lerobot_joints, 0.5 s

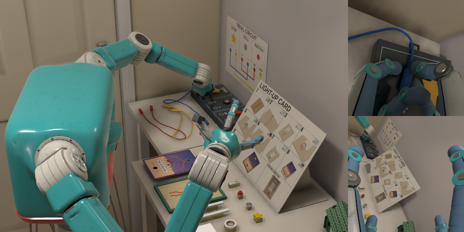R joints 36 46 8 118 106 -66 78, 438 -194 432, 32 94 -11, 94 -33 -12, 126, tips 0 -73 123, 72 0 123, 0 72 123, -72 0 123. L joints 46 76 -76 59 48 -56 -77, 439 785 41, 10 71 -70, 9 69 72, 0, tips 0 18 123, 17 0 123, 0 17 79, -16 0 123. Torso joints 457. Base. Camera 290 -1390 1159, 1 87 -50, 100 -2 -2
{"right_j1.pos": 36.4, "right_j2.pos": 46.4, "right_j3.pos": 7.7, "right_j4.pos": 117.9, "right_j5.pos": 105.7, "right_j6.pos": -65.6, "right_j7.pos": 77.8, "right_grip.pos": 100, "right_thumb_x.pos": 0.0, "right_thumb_y.pos": -72.6, "right_thumb_z.pos": 123.2, "right_index_x.pos": 72.4, "right_index_y.pos": 0.0, "right_index_z.pos": 123.3, "right_middle_x.pos": 0.0, "right_middle_y.pos": 72.4, "right_middle_z.pos": 123.3, "right_ring_x.pos": -72.4, "right_ring_y.pos": 0.0, "right_ring_z.pos": 123.3, "left_j1.pos": 46.3, "left_j2.pos": 76.1, "left_j3.pos": -76.3, "left_j4.pos": 59.3, "left_j5.pos": 48.3, "left_j6.pos": -55.6, "left_j7.pos": -77.2, "left_grip.pos": 0, "left_thumb_x.pos": 0.0, "left_thumb_y.pos": 18.1, "left_thumb_z.pos": 123.1, "left_index_x.pos": 16.5, "left_index_y.pos": 0.0, "left_index_z.pos": 123.3, "left_middle_x.pos": 0.0, "left_middle_y.pos": 17.2, "left_middle_z.pos": 79.2, "left_ring_x.pos": -16.5, "left_ring_y.pos": 0.0, "left_ring_z.pos": 123.0, "t1.pos": 457.1, "forward.pos": 0.0, "left.pos": 0.0, "turn_left.pos": 0.0}

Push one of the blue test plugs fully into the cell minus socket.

{"right_j1.pos": 36.5, "right_j2.pos": 46.4, "right_j3.pos": 7.6, "right_j4.pos": 117.9, "right_j5.pos": 105.6, "right_j6.pos": -65.6, "right_j7.pos": 77.9, "right_grip.pos": 100, "right_thumb_x.pos": 0.0, "right_thumb_y.pos": -72.5, "right_thumb_z.pos": 123.2, "right_index_x.pos": 72.3, "right_index_y.pos": 0.0, "right_index_z.pos": 123.3, "right_middle_x.pos": 0.0, "right_middle_y.pos": 72.3, "right_middle_z.pos": 123.3, "right_ring_x.pos": -72.3, "right_ring_y.pos": 0.0, "right_ring_z.pos": 123.3, "left_j1.pos": 46.3, "left_j2.pos": 75.9, "left_j3.pos": -76.4, "left_j4.pos": 59.2, "left_j5.pos": 48.3, "left_j6.pos": -55.6, "left_j7.pos": -77.1, "left_grip.pos": 0, "left_thumb_x.pos": 0.0, "left_thumb_y.pos": 18.2, "left_thumb_z.pos": 123.1, "left_index_x.pos": 16.2, "left_index_y.pos": 0.0, "left_index_z.pos": 123.3, "left_middle_x.pos": 0.0, "left_middle_y.pos": 16.9, "left_middle_z.pos": 79.3, "left_ring_x.pos": -17.3, "left_ring_y.pos": 0.0, "left_ring_z.pos": 124.0, "t1.pos": 457.0, "forward.pos": 0.0, "left.pos": 0.0, "turn_left.pos": 0.0}
